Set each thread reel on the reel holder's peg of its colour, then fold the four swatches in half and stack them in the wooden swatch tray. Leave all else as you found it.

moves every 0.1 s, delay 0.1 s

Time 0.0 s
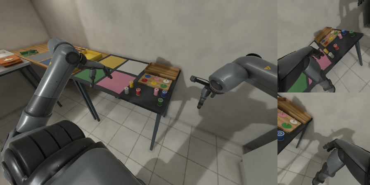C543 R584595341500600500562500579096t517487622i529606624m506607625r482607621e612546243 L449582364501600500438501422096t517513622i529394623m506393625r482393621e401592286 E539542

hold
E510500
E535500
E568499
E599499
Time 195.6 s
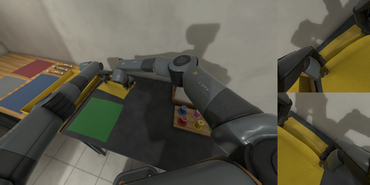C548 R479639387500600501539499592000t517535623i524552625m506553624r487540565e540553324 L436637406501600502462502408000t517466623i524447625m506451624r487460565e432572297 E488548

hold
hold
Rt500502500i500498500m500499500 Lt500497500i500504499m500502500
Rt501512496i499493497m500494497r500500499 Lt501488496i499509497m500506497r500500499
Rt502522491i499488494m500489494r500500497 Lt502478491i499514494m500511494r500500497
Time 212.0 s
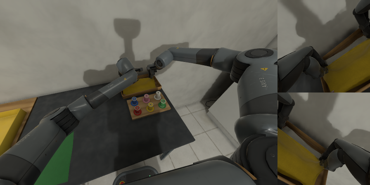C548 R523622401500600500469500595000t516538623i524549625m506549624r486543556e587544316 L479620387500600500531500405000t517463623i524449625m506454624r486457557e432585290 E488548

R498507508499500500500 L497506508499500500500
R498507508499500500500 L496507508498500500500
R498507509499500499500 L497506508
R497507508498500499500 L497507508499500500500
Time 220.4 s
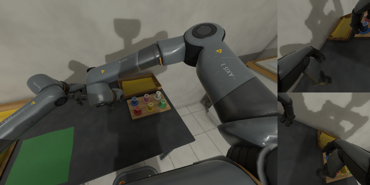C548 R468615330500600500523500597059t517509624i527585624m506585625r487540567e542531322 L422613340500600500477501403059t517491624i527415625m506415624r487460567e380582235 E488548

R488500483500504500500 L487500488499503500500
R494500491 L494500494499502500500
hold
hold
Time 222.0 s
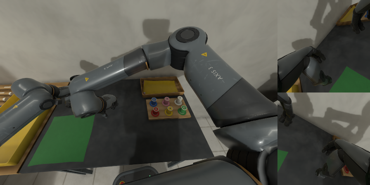C548 R462615322500600500528500596059t517509624i527585624m506585625r487540567e534533320 L416613335501600500472500404059t517491624i527415625m506415624r487460567e378578228 E488548

B500500573
B500500567
B500500558
B500500548
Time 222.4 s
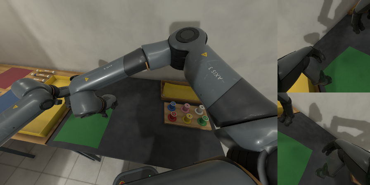C548 R462615322500600500528500596059t517509624i527585624m506585625r487540567e534533321 L416613335501600500472500404059t517491624i527415625m506415624r487460567e378578228 E488548

B500500536
L501500501 B500500522
R502500501 B500500509
L502499501
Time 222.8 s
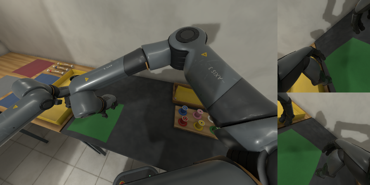C548 R462615322500600500528499596059t517509624i527585624m506585625r487540567e534533321 L416613335501600500472500404059t517491624i527415625m506415624r487460567e378578228 E488548

L502499501
hold
hold
hold
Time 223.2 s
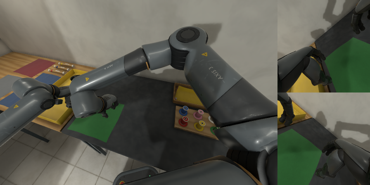C548 R462615322500600500528500596059t517509624i527585624m506585625r487540567e534533321 L416613335501600500472500404059t517491624i527415625m506415624r487460567e378578228 E488548

R500505500 L500505500
R500511500 L501511500
R500516500 L501516501
R500519500 L501519501
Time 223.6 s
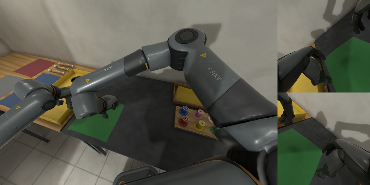C548 R462617322500600500528500596059t517509624i527585624m506585625r487540567e533534321 L416615335500600500472500404059t517491624i527415625m506415624r487460567e378579228 E488548

R500520500 L501520501
R500520500 L501521500501500500500
R501520500 L501521500
R500519501 L501520500
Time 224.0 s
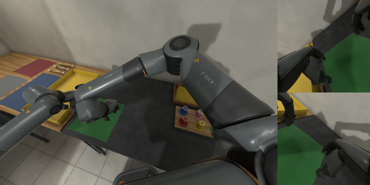C548 R462626322500600500528500596059t517509624i527585624m506585625r487540567e531539321 L417624336501600500472501404059t517491624i527415625m506415624r487460567e380583228 E488548

R500520500 L501520501
R500520500 L501520501
R500515501501501500500 L501516501
R500511500 L501511500
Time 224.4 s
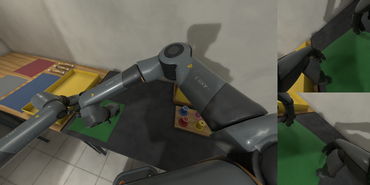C548 R462634323500600500528500596059t517509624i527585624m506585625r487540567e529544321 L417632336501600501472501404059t517491624i527415625m506415624r487460567e381586227 E488548

R500506500 L500506500
hold
L501499500
hold
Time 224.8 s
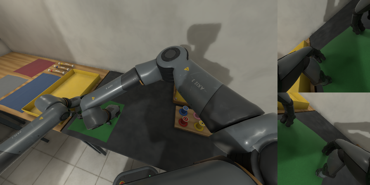C548 R462638323500600501529499596059t517509624i527585624m506585625r487540567e528546320 L417636337501600501472501404059t517491624i527415625m506415624r487460567e382588227 E488548

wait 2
L500500500
R500501500 L500502500
R500502500 L500503500
R500503499 L500503500
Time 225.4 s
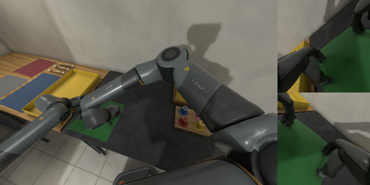C548 R462638323500600501529499596059t517509624i527585624m506585625r487540567e528546320 L417636336501600501472501404059t517491624i527415625m506415624r487460567e382588227 E488548

R500503499 L500502500
R501503500 L500502500
R501503500 L500503500
Rt500499500 L500503500
